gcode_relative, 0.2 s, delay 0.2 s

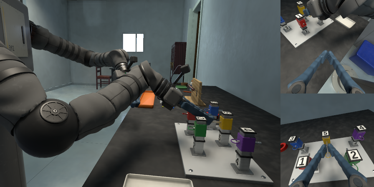R 710 -239 915, 79 -30 -53, -35 -94 1, 4. L 512 -44 924, 18 -69 -71, -97 -25 0, 0. Camera 359 -707 1103, 25 95 -20, 97 -25 2

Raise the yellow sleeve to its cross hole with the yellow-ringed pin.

T1 G91 G1 X3.3 Y-0.3 Z0.2 A0.0 B0.0 C0.0 S0.0
T2 G91 G1 X0.0 Y0.1 Z0.0 A0.0 B0.0 C0.0 S1.3
